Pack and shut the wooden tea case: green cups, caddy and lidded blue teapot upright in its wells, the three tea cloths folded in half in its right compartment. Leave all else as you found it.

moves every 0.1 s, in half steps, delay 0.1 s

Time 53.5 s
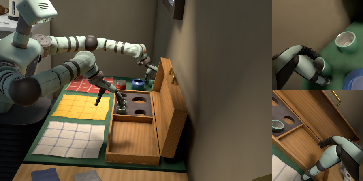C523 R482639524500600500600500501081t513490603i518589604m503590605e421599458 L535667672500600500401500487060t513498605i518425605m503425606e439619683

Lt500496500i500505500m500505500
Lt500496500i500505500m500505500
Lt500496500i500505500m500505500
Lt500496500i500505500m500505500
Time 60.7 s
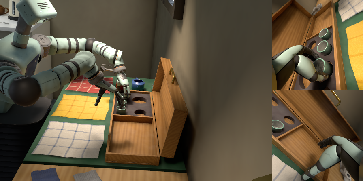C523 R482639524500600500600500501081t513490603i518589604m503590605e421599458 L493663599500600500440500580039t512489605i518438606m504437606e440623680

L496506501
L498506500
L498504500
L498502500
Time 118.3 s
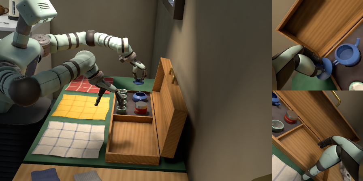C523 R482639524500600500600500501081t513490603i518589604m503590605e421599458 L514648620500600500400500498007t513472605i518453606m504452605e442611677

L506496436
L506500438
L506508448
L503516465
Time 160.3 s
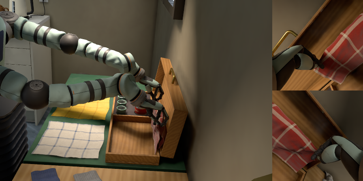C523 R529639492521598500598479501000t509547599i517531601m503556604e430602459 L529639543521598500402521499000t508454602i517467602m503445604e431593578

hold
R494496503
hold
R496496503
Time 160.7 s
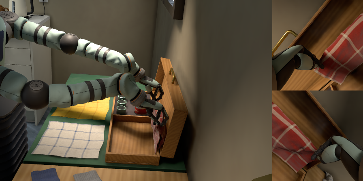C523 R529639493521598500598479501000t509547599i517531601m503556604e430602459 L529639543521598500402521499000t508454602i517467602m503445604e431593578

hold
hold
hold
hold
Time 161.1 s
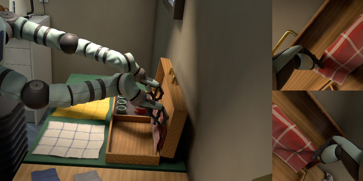C523 R529639493521598500598479501000t509547599i517531601m503556604e430602459 L529639543521598500402521499000t508454602i517468602m503445604e431593578

hold
R494496501 L490498504
R490498502 L488500504
R486504502500500502500 L484502503
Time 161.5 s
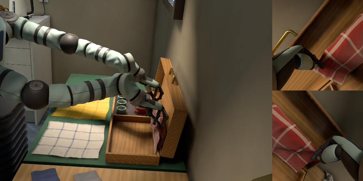C523 R528639493521598500598479501000t509547599i517531601m503556604e430602458 L528640543520598501402521499000t508454602i517468601m503445604e431594579

R484508501 L480504501
R480510501500500502500 L476508504500500502500
R478510502500500502500 L474510504
R478510502500500502500 L474512504498500502500
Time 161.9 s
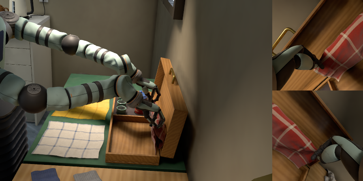C523 R525642493519598500598481501000t509547599i517531601m503556604e428604456 L524642544520598501402520499000t508454602i517468601m503445604e431597586

R476512502500500502500 L476512504
R478512500500500502500 L476512504e501508516
R478512500501500504500 L476512504500498502500
R478512502 L476512502
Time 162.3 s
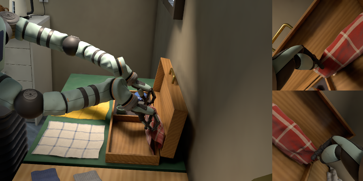C523 R520645493518598501598482501000t509547599i517531601m503556604e426607452 L520646544519598501402519498000t508454602i517468601m503445604e431599591

R480514501500500502500 L478512502499500504500
R480514501500500502500 L478514503
R480514501501500504500 L480514501
R480514501 L480514501500500502500
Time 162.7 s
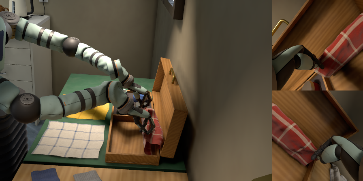C523 R516650493515599501599484501000t509547599i517531601m503556604e424610450 L516649544517599500401517498000t508454602i517468601m503445604e430602595

R480512499498500502500 L478514502501500504500
R478514500 L478514502
R480514501500500502500 L480514503500500502500
R480512501 L480514501
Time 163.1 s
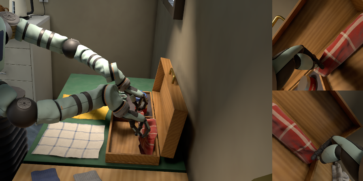C523 R512653493514599501599486501000t509547599i516531601m503556604e422613448 L512653544515599500401515498000t508454602i517468601m503445604e429605597

R480514499501500504500 L480514501498500502500
R480514501 L480514501499500504500
R480514501500500502500 L480514501
R480514501500500502500e495504495 L478514502500500502500
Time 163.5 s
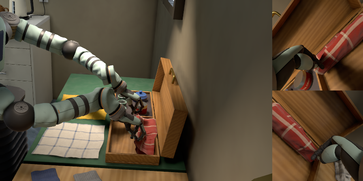C523 R508657493512599501599488501000t509547599i516531601m503556604e420615446 L508657544513599500401513498000t508454602i517468601m503445604e428607599

R480512501 L478514502500500502500
R480512499500500502500 L480514501500500502500
R480514499499500504500 L480514501500500502500
R480514501 L480516501501500504500
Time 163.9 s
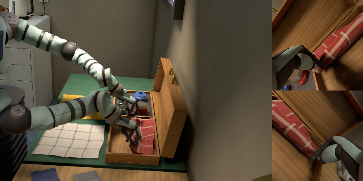C523 R504661493510599501599490501000t509547599i516531601m503556604e418617444 L503661544511599500401511499000t508454602i517468601m503445604e427610601

R480514503500500502500 L480514501e498504502
R480514501500500502500 L480514501e499504504
R480514499500500502500 L480514501500500502500
R480514499500500502500 L480514501
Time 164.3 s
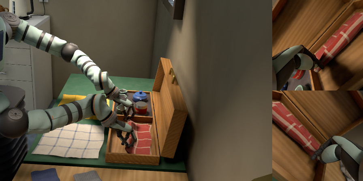C523 R500665493509600501600491501000t509547599i516531601m503556604e416619443 L499665544510600500400510499000t508454602i517468601m503445604e426611602

R482514501500500502500 L480514501498500502500
R484510501500500502500 L482512501498500502500
R484508501 L486508502500500502500
R488506500498500502500 L488506502
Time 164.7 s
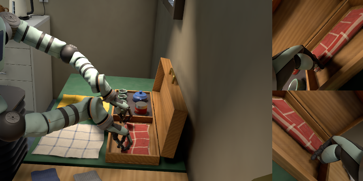C523 R496668493508600501600492501000t509547599i516531600m503556604e414621442 L496669544508600500400508499000t508454602i517468601m503445604e425614603

R492502501 L492502501
L496500501
R498498500
hold
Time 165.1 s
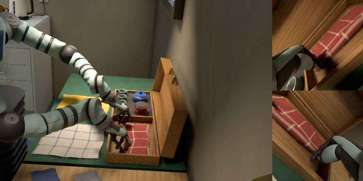C523 R496669493507600500600493501000t509547599i516531600m503556604e414621442 L495670544508600500400508499000t508454602i517468601m503445604e425614603

hold
hold
hold
L496496503
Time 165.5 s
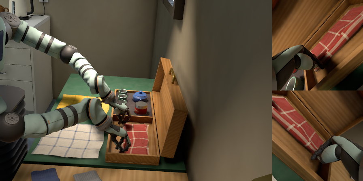C523 R496669493507600500600493501000t509547599i516531600m503556604e414621442 L495670544508600500400508499000t508454602i517468601m503445604e425614603

hold
L498496502
L498496502
hold
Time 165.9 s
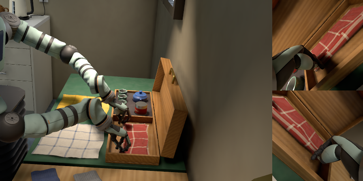C523 R496669493507600500600493501000t509547599i516531600m503556604e414621442 L495669544508600500400508499000t508454602i517468601m503445604e425614604

hold
Rt507517489i499491494m501492497 Lt509475484i498512492m501511496
Rt505502498i500504501m501495499 Lt506493496i500498500m500506499
Rt504483504i502522506m501500501 Lt505514502i502482505m500500501
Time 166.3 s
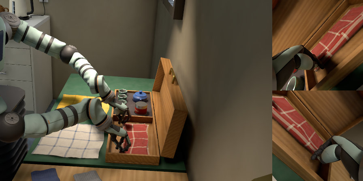C523 R496669493507600500600493501000t509546599i517532601m503556604e414621442 L495669544508600500400508499000t509454602i517467602m503445604e425614604

Rt503476505i502523504m500501501 Lt505520503i501478504m500499501
Rt504473505i501520503m500502501 Lt505523502i502480503m500498500
Rt504481504i500514502 Lt504522502i500484502m500498500
Rt501493501 Lt501510500m500499500
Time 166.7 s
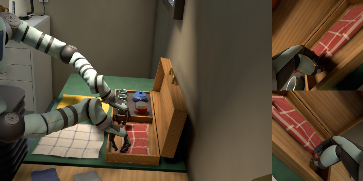C523 R496669493507600500600493501021t513522604i518554605m504557605e414621442 L495669544508600500400508499017t513475604i518447605m503443605e424614604

Lt499503500
Rt500501500i500502500
Rm500499500
Rt500501500i500502500
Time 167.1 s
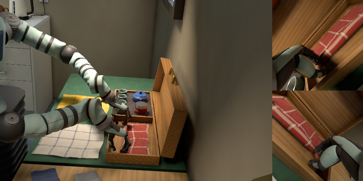C523 R496669493507600500600493501023t513521604i518556605m503557605e414621442 L495669544508600500400508499022t513478604i518444605m503443605e424614604

hold
Ri500502500
hold
Rm500498500
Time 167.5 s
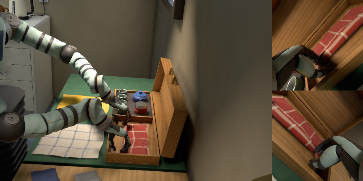C523 R496669493507600500600493501023t513522604i518557605m503557605e414621442 L495669544508600500400508499022t513478604i518444605m503443605e425614604

hold
R498494500 L498494502
R498488500 L498490502
R498478500 L498480500
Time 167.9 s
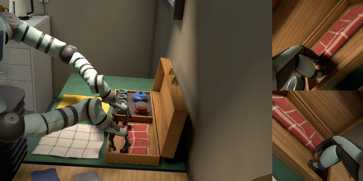C523 R496668493507600500600493501022t513522604i518557605m503557606e414621442 L495669544508600500400508499022t513478604i518444605m503443605e425614604

R498468500m500499499 L496468501
R496462501 L494460501
R492460501 L492460501
R488460500i500500501 L488460502
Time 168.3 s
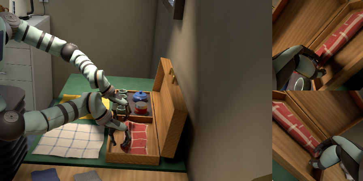C523 R495661493507600500600493501022t513522604i518557605m503556605e415618440 L494661544508600500400508499022t513478604i518444605m503443605e425611606

R484462501 L484462501
R480464501e502484488 L480464501
R478464502 L478466502e504484512
R476466502 L476466500
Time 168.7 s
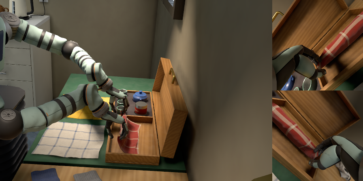C523 R492654493507600500600493501022t513522604i518557606m503556605e415615437 L491654544508600500400508499022t513478604i518444605m503443605e426609609

R476468500m500501500 L476466502
R478474500 L480472501
R484480503i500499499 L486482500
R492488501 L490488502
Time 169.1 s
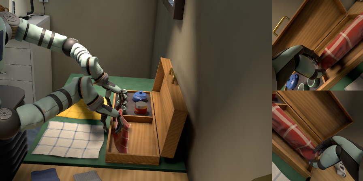C523 R487648493507600500600493501023t513522604i518557606m503557605e414614434 L487649544508600500400508499022t513478604i518444605m503443605e426607611

hold
R498496500
hold
hold
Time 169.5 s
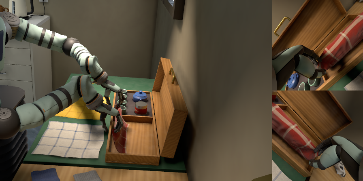C523 R487648493507600500600493501022t513522604i518556605m503557605e414614434 L486648544508600500400508499022t513478604i518444605m503443605e426607611

Ri500501500
R498494500 L500494500
R502490502 L502490500
R508482501500500498500 L508484501
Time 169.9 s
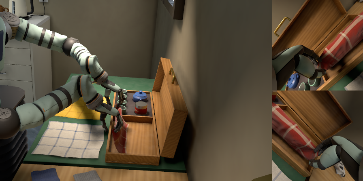C523 R488647493507600500600493501023t513522604i518557605m503557605e414613434 L487647544508600500400508499022t513478604i518444605m503443605e426606611

R512474500 L514474502
R518466501501500496500 L518466501500500498500
R522462500 L522462500499500496500
R526462500499500496500i500499500 L528462500
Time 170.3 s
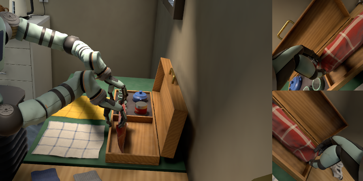C523 R492641492509600501600491501023t513522604i518557605m503557605e417610435 L491641544509600500400509499022t513478604i518444605m503443605e428603610

R533464501499500496500 L533466501502500498500
R539472502499500496500 L536472500501500496500
R541480502499500494500 L541480502499500494500
R543488501499500494500 L545488503499500494500
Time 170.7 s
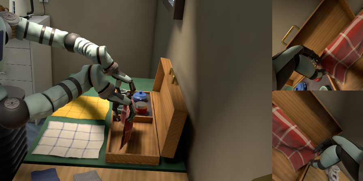C523 R501635493512599500599488501022t513522604i518556605m503557605e421607439 L500636544511599500401511499022t513478604i518444605m503443605e430599606

R545494501499500494500 L545494501499500494500
R545496501501500494500 L545494501499500494500
R543496501501500494500 L545496501501500494500
R542496499499502494500 L543498501501500494500
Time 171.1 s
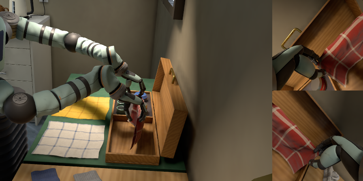C523 R512635493515599501599485501022t513522604i518556605m503557605e424606445 L511635544515599501401515499022t513478604i518444605m503443605e431597599

R543500501499500494500 L543500501499500494500
R545502501499500494500 L543502503499498494500
R543504501501500494500 L545504501499500494500
R539506502i500501500 L540508500
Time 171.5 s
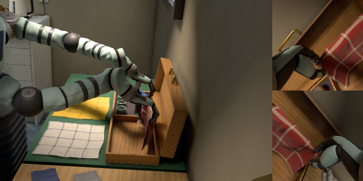C523 R522636493519598501598481501022t513522604i518556605m503557605e427604453 L522637544518598500402518499022t513478604i518444605m503443605e432595590

R535506501499500496500 L535506501501500496500
R526504500 L525504502501500494500
R514500502499500496500 L512502502
R505500503 L504500501
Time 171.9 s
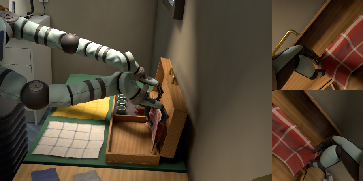C523 R529638493520598500598480501023t513522604i518557605m503557605e430602459 L529639544520598501402520499022t513478604i518443605m503443605e431593579

hold
hold
hold
hold
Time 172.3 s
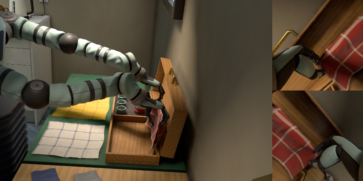C523 R529638493521598500598479501023t513522604i518557605m503557605e430602460 L530639544521598501402521499022t513478604i518443605m503443605e430592576

hold
hold
hold
hold
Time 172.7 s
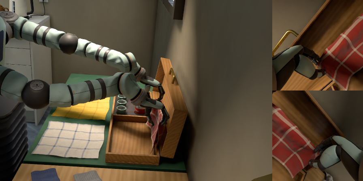C523 R529638493521598500598479501023t513522604i518557605m503557605e430602460 L530639544521598501402521499022t513478604i518443605m503443605e430592576

hold
R494496501 L488496504
R490498502 L486498504
R486504502 L485502505
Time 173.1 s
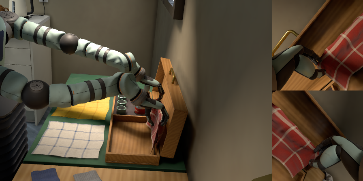C523 R529639493521598500598479501023t513522604i518557605m503557605e430602459 L529639544521598501402521499022t513478604i518443605m503443605e431593579

R484508501500500502500 L478506503498500502500
R480508501 L476508502
R478510502500500502500 L474510502
R476512500 L474510502500500502500
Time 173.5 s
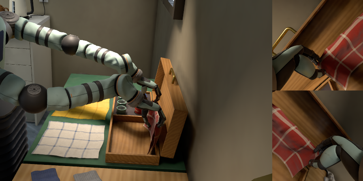C523 R525641493520598501598480501023t513522604i518557605m503557605e428605456 L525642544520598500402520499022t513478604i518443605m503443605e431597586

R476510500500500502500 L474510502e501506518
R478512500501500504500 L474510502498500502500
R480512501 L476510504
R478514502498500502500e497504492 L476512502500500502500
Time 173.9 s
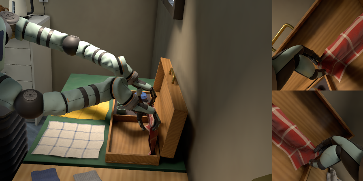C523 R521645493518598501598482501023t513522604i518557605m503557605e426608453 L520645544518598500402518499022t513478604i518443605m503443605e431599592

R478514502 L478512502500500502500
R480512501501500504500 L478514502501500504500
R480512501 L478514502499500504500
R480514499501500504500 L480514501
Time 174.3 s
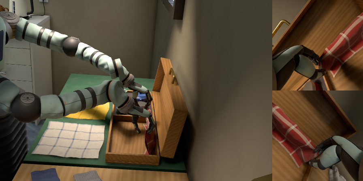C523 R517649493516599501599484501023t513522604i518557605m503557605e424610450 L516648544516599500401516499022t513478604i518443605m503443605e430602595

R480514501 L480514501500500502500
R482514501500500502500 L480514501501500504500
R482514501498500502500 L480516501
R480514501498500502500 L480514501500500502500
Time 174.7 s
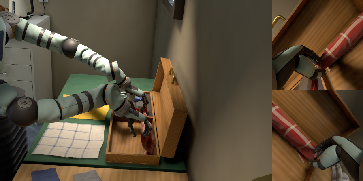C523 R513653493514599500599486501023t513522604i518557605m503557605e423612449 L512653544514599500401514498022t513478604i518443605m503443605e429604597

R480514501501500504500 L480514501501500504500
R480514501 L480514499
R482514501500500502500 L480514501498500502500
R482514501500500502500 L480514501498500502500
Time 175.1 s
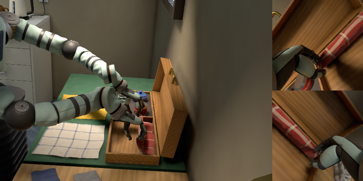C523 R509657493512599500599488501023t513522604i518557605m503557605e421614447 L508656544512599500401512499022t513478604i518443605m503443605e428607599

R480514501501500504500 L480516501501500504500
R480514501 L482516501
R482514501498500502500 L482514501500500502500
R482514501498500502500 L480514501498500502500
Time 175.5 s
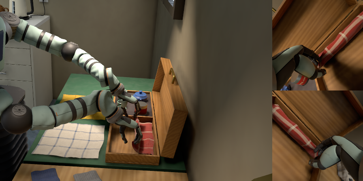C523 R505661493510600500600490501023t513522604i518557605m503557605e419617446 L504661544510600500401510499022t513478604i518443605m503443605e427610600

R480514501500500502500 L480514501498500502500
R480514499501500504500 L482514501501500504500
R482514499 L480514501
R482514501500500502500 L480514501500500502500
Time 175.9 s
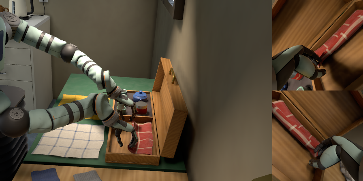C523 R501665493508600500600492501023t513522604i518557605m503557605e417619444 L500665544508600500400508499022t513478604i518443605m503443605e426612601

R480514501500500502500 L482514501500500502500
R482512501500500502500 L482514501500500502500e500502500
R486510502500500502500 L484512501498500502500
R490506502 L488506500498500502500
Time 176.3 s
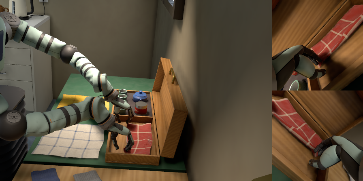C523 R498668493506600501600494501023t513522604i518557605m503557605e415621443 L497668544506600499400506498022t513478604i518443605m503443605e425613603

R492502501498500502500 L492502501
hold
R498498500500500500500
R498498500
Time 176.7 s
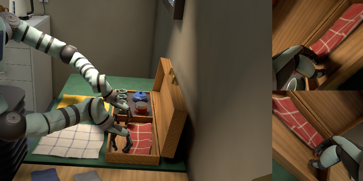C523 R497669493505600500600495501023t513522604i518557605m503557605e415621443 L496669544506600499400506498022t513478604i518443605m503443605e425614603

hold
Rt500497500i500503500m500503500 Lt500503500i500497500m500497500
Rt500491500i500509500m500509500 Lt500509500i500491500m500492500
Rt500490500i500509500m500509500 Lt500510500i500490500m500491500
